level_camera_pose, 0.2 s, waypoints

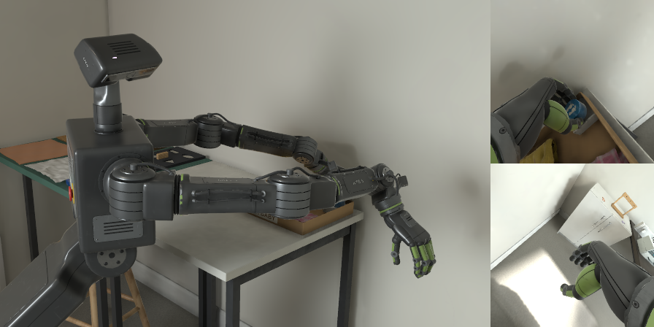R 410 690 1343, -1 100 3, 75 3 -66, 54, tips 15 13 124, 21 81 125, 4 81 125, -13 82 122, -28 84 109. L 305 699 1805, 13 98 13, -83 18 -53, 40, tips 15 -18 125, 21 -72 125, 4 -74 125, -12 -67 122, -27 -69 109. Base. Camera 753, 1 31 95, 100 -2 0
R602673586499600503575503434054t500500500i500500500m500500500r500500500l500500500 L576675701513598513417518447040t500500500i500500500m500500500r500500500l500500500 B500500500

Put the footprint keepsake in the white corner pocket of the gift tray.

R602673586499600502576502435053 L576675701513598513417518447026t500485498i500507499m500506499 B500500499
